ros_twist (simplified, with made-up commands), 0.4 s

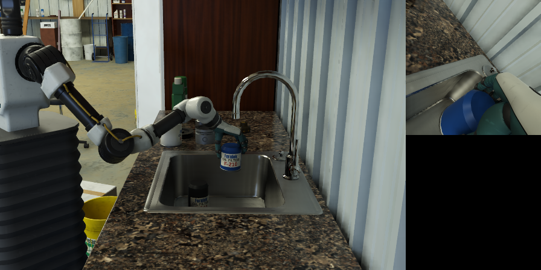R 546 -479 950, 11 -5 -99, 94 -31 12, 70, tips 15 5 125, 21 89 125, 4 91 125, -13 87 122, -28 87 110. Camera -609 -1542 1485, 66 69 -29, 72 -69 0

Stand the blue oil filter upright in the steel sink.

twist: {linear: {x: -0.044, y: -0.031, z: -0.213}, angular: {x: 0.00, y: -0.04, z: 0.61}}
gripper: {position: 0.055}
thumb: {thumb_x: 0.000, thumb_y: 0.000, thumb_z: 0.000}
index: {index_x: 0.000, index_y: 0.000, index_z: 0.000}
middle: {middle_x: 0.000, middle_y: 0.000, middle_z: 0.000}
ring: {ring_x: 0.000, ring_y: 0.000, ring_z: 0.000}
little: {little_x: 0.000, little_y: 0.000, little_z: 0.000}
